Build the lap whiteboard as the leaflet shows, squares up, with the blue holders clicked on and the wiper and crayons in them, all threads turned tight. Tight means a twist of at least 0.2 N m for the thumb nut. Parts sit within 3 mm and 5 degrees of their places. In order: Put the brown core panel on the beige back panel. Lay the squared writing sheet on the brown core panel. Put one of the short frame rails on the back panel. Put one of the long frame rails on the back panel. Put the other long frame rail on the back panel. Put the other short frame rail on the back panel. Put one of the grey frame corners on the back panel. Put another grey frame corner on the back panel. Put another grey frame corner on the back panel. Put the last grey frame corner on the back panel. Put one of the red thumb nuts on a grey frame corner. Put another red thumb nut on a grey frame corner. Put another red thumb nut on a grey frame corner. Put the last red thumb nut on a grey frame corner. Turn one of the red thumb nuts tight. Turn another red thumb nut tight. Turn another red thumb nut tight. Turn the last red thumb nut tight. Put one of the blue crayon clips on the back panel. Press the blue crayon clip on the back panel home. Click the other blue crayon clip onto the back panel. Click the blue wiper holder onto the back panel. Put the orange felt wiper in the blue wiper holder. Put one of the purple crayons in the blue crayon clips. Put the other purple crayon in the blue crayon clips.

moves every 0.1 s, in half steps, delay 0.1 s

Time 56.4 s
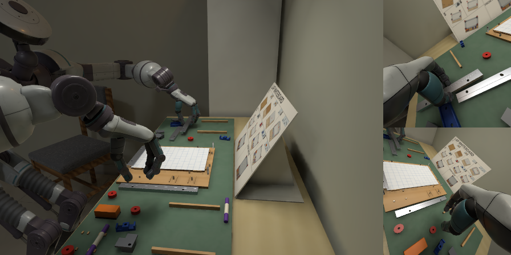C519 R463579396500600499589500545030t521533653i530584655m505583654e343535326 L489603560500600500401500515020t522464653i530423655m506422654e391546655

Re496486499
Re496476499
Re498474500
Re500478500
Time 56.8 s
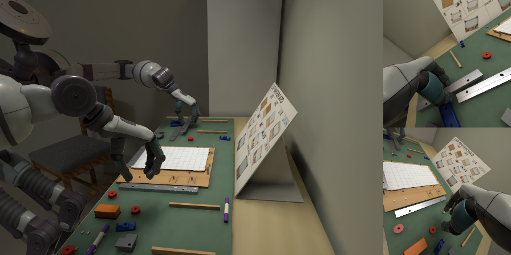C519 R463580396500600499589500545030t521533653i530584655m505583654e343532326 L489603560500600500401500515020t522464653i530423655m506422654e392546655

Re500478500
Re498478500 Le500502500
Re496476503
Re498476502
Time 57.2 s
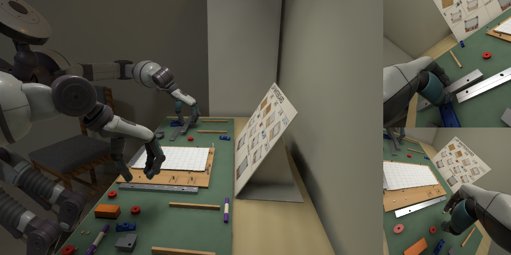C519 R463580396500600499589500545030t521533653i530584655m505583654e342527326 L489603560500600500401500515020t522464653i530423655m506422654e391546655

Re498476502
hold
Re498480502
hold
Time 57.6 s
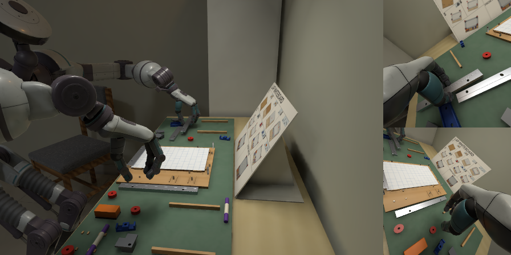C519 R463580396500600499589500545030t521533653i530584655m505583654e342523327 L489603560500600500401500515020t522464653i530423655m506422654e391546655

hold
hold
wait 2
R500500502
R501500508504502501500
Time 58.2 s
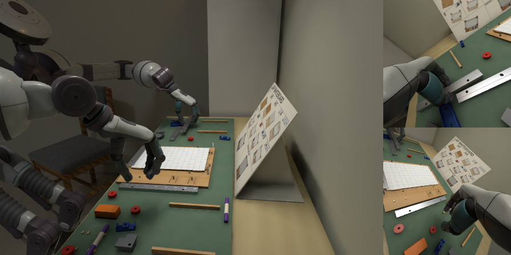C519 R463579396500600499589500545030t521533653i530584655m505583654e342522327 L489603560500600500401500515020t522464653i530423655m506422654e391547655

R500500514508502503500
R499500522513504504500
R498498531517506506500e508494503
R499498538523508507500
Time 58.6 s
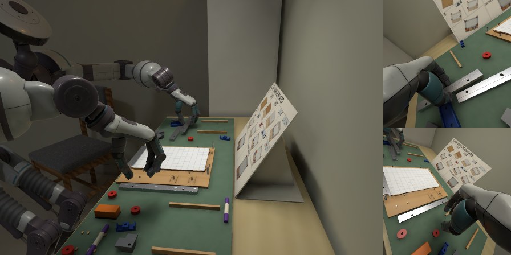C519 R463579401497600508591499542030t521533653i530584655m505583654e343522327 L489603560500600501401500515020t522464653i530423655m506422654e391546655

R501496546527510508500
R499496551530512510500
R500492557534514513500
R501488563538514515500
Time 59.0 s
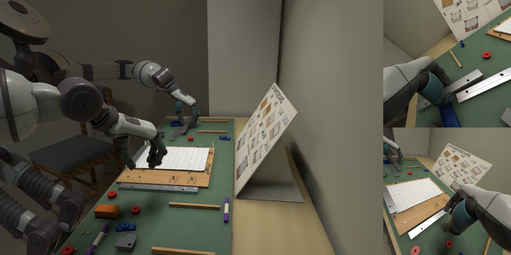C519 R463578412492596528594498534030t521533653i530584655m505583654e346522328 L489603560500600501401500515020t522464653i530423655m506422654e391546655

R503484566543516516500
R504480570547520520500e519502505
R508474570550522525500
R510468569552524527500
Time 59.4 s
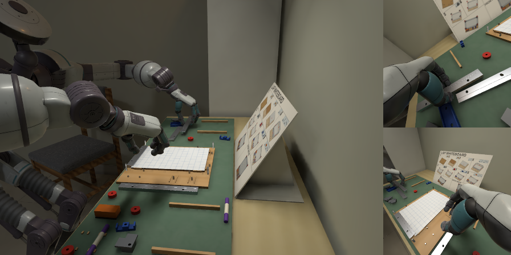C519 R463573428485580558598503522030t521533653i530584655m505583654e350523329 L489603560500600501401500515020t522464653i530423655m506422654e391546655

R514466567557526530500
R519464564559528534500
R527462559560530538500
R532460552563532544500
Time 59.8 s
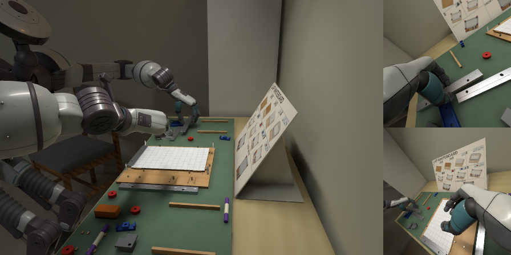C519 R467564443484546587598521507030t521533653i530584655m505583654e355526330 L489603560500600501401500515020t522464653i530423655m506422654e391546655

R537462545565534547500e523514505
R544464536566536551500e527514508
R550470525566536553500e527516508
R555480516567538557500e527522508
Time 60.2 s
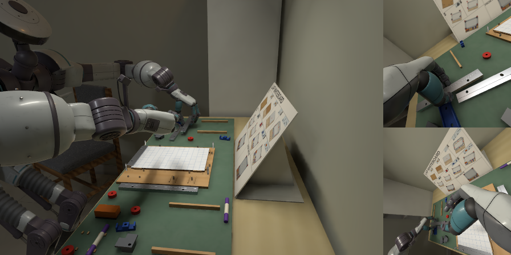C519 R477554451499498600585553501030t521533653i530584655m505583654e361529331 L489603560500600501401500515020t522464653i530423655m506422654e391546655

R559492506567538561500
R562506497568540565500
R563520491568540569500
R563540485567540571500
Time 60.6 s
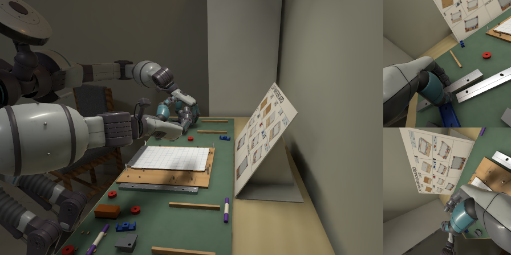C519 R491553450536460585555582515030t521533653i530584655m505583654e367535333 L489603560500600501401500515020t522464653i530423655m506422654e391547655

R558556482565540574500
R550562479563540572500
R537540475560538564500e515518508
R525502474554532555500e505508503
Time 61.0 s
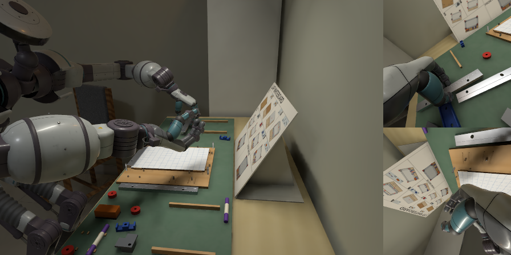C519 R504563444576458549519587545030t521533653i530584655m505583654e371541335 L490603560500600501401500515020t522464653i530423655m506422654e391547655

R514472474549528546500e498494500
R509466477546524542500e493486495
R507476481545524544500e502484502
R514490488545524550500e513482506
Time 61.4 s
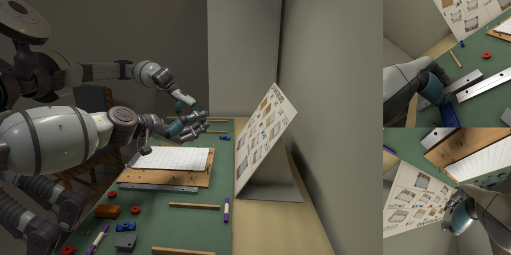C519 R507559438594474521504570571030t521533653i530584655m505583654e371539335 L489603560500600501401500515020t522464653i530423655m506422654e391547655

R518500495546526556500e521478509 Lt503489498i499508498
R514512498545528558500e531476516
R509508491536530555500e526472514
R500508470524532553500e513476506
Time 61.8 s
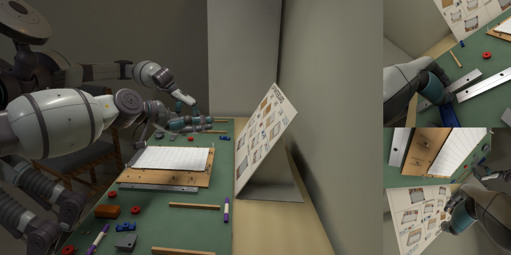C519 R510561436600509499497545589030t521533653i530584655m505583654e375534337 L490603560500600500401500515020t523464654i530423655m506423654e391546655

R488516447516532552500e505486503
R479526440514528553500e496494499
R470534446516526552500e493502497
R461536455516522552500e495510497 Lt501489497i500509497
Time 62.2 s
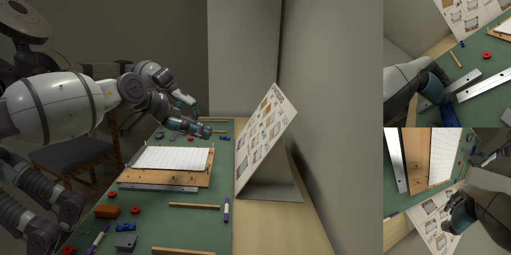C519 R505568424587546483501534594030t521533653i530584655m505583654e375533337 L489603560500600500401500515020t523464654i530423655m506423654e391546655

R454532464513520551500e495510497
R450528473513516549500e498510498
R449522481517514548500e500510500
R448528487519514550500e500514500
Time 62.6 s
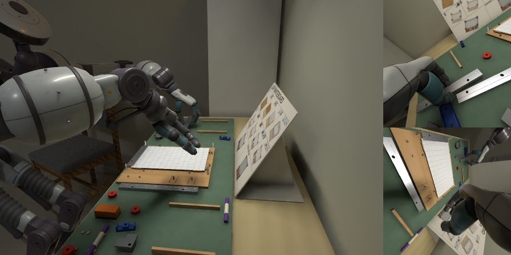C519 R494575419564574480502524597030t521533653i530584655m505583654e374535337 L489603560500600500401500515020t522464654i530424655m506423654e391547655

R451528493521516550500e502514502
R451528499521518548500e509518505
R454526502518516544500e507520503
R456518504516514540500e509520505
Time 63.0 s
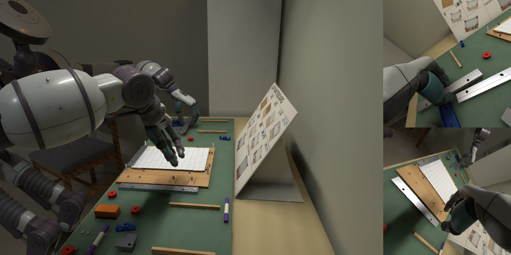C519 R482581418534593488507511599030t521533653i530584655m505583654e374539337 L489604560500600501401500515020t522464654i530424655m506423654e391547655

R462510503515512536500
R464508503513510533500
R470504502512508527500
R476502503509506523500 Lt500488497i500508498
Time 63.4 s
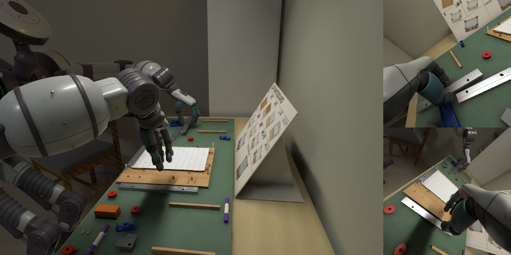C519 R474583420511599496513503599030t521533653i530584655m505583654e375541337 L489603560500600500401500515020t522464654i530424655m506423654e391546655

R480502503507504519500e505514503
R486500502506502513500
R492502499503502510500
R496500499
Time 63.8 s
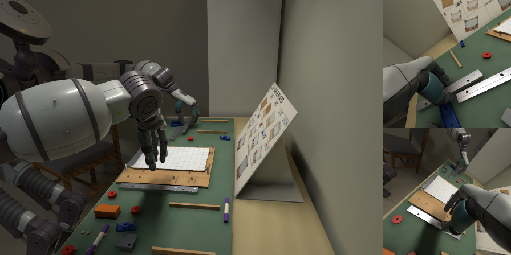C519 R470583420501600500515500599030t521533653i530584655m505583654e375543337 L490603560500600500401500515020t521464654i530424655m506423654e391546655

hold
hold
hold
R502516500
R502536500502500500500
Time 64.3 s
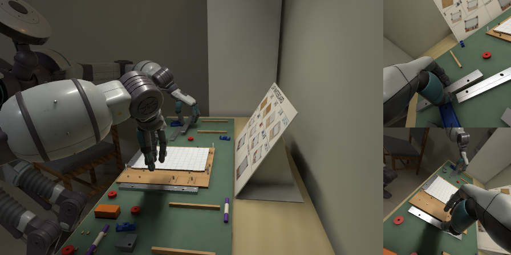C519 R470584420500600500515500599030t521533653i530584655m505583654e375543338 L489603560500600500401500515020t521464654i530424655m506423654e391546655

R502556502
R502560500502502500500
R500550502
R500532500
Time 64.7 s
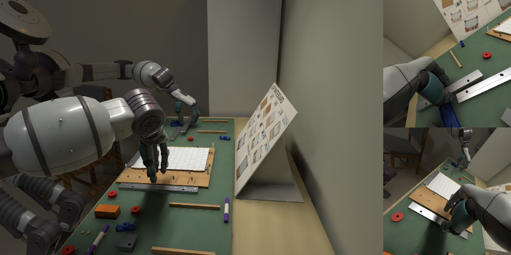C519 R471595420500600501516499599030t521533653i530584655m505583654e374548338 L490603560500600501401500515020t521464654i530424655m506423654e391546655

R500514500
R500506500
hold
hold
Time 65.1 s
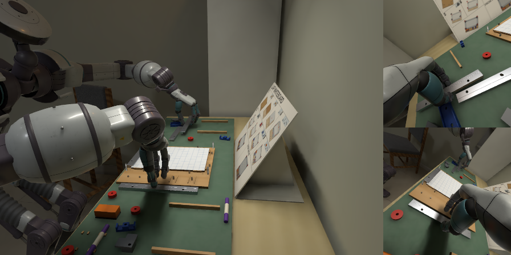C519 R471597420500600501516499599030t521533653i530584655m505583654e374549338 L489603560500600500401500515020t521464654i530424655m506423654e391546655

hold
R500502498488500502500e513484504 L500496500
R502504498476500503500 L500490500
R502504498470500502500 L500480500
R502506498472500504500 L500472498500502500500
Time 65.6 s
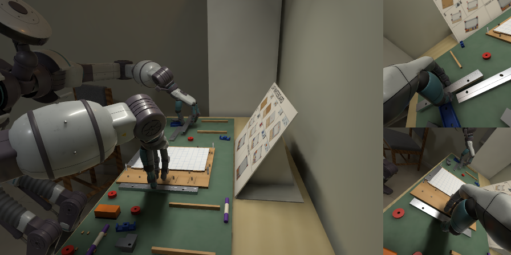C519 R471598420499600491516509598030t521533653i530584655m505583654e378546339 L489602560500600501401500515020t521464654i530424655m506423654e392546655

R500514498482500503500 L497464476500516500500
R500520498 L493460449500534500500e521488489
R499522496 L488470415500556500500e532494483
R499516492 L485486391500572500500e550500471
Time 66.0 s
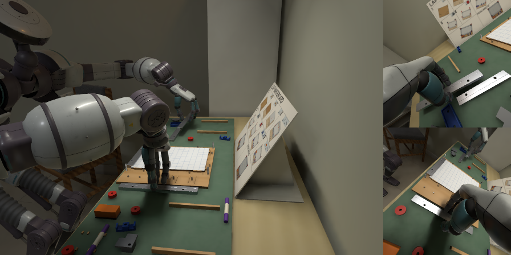C519 R470601419497598480516520597030t521533653i530584655m505583654e380546340 L489595553500600501405500531020t521464654i530424655m506423654e395544653

R499510490 L483500379500580500500
R499506490 L482502375500582500500
R500504488m501500501 L482500375498584500500
R500506486 L482500373498584500500
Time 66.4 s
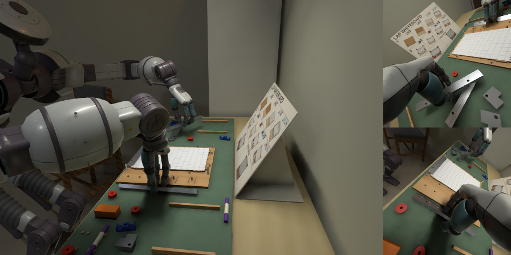C519 R470602418497598481516520597031t521533653i530584655m505584654e379546340 L485594529501600501436500577020t521464654i530424655m506423654e410547643

L482500375498584500500e589518419
R499506494 L483502377498582502500t502488497e592518406
R500500498 L484508389498572502500e583524403
R500494500 L487518405498560502500e568528412
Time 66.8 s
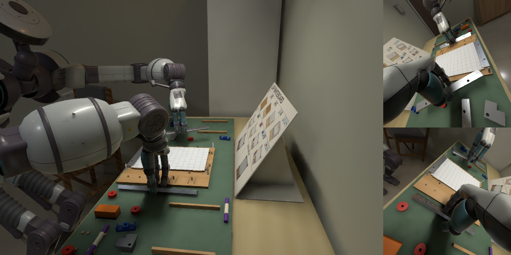C519 R470602417498598481516519597031t521533653i530584655m506585654e379546340 L481594504501600500489500599020t521464654i530424655m506423654e428552625

R500484500 L492522441500538500500e542520441
R498474502 L496520474500518500500e518510473
R498476502 L499512496
L498508500498502500500
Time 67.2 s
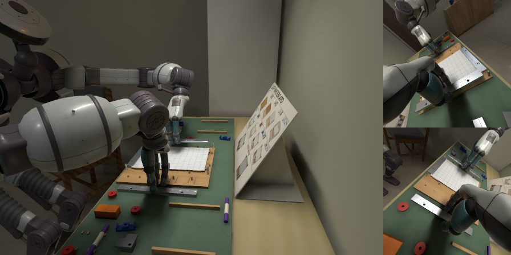C519 R470598417497598480516520597031t521533653i530584655m506584655e379544340 L480598493501600500513500599020t522464654i530424655m506423654e433554617

R500498500
hold
hold
hold
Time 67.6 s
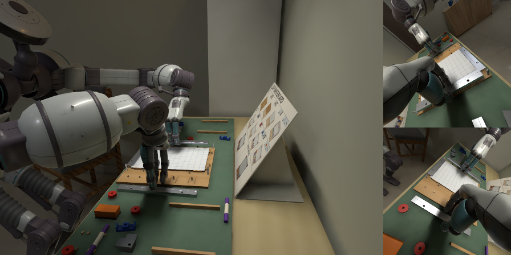C519 R470597417497598480516520597031t521533653i530584655m506584655e379544340 L479599493501600499513501599020t522464654i530424655m506423654e433555617

hold
hold
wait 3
R500484500504500499500t500501500i500498500m500498500 L500508498502500500500
R500472500510500499500t501503499i500497499 L500516498504500501500
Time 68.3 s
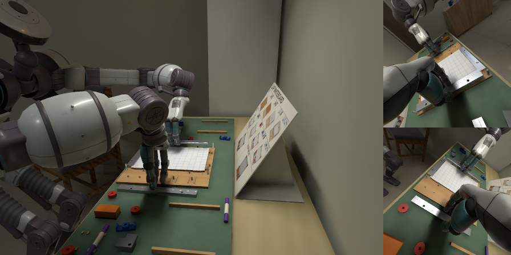C519 R470597417497598481516519597030t521533653i530584655m506583655e379544340 L479599493501600500513500599020t522464654i530424655m506423654e433555617

R500480498524502497500t500501500i500498500e467504482 L500516498
R497502496534504495500 L500512498
R499518494528504496500
R500520498
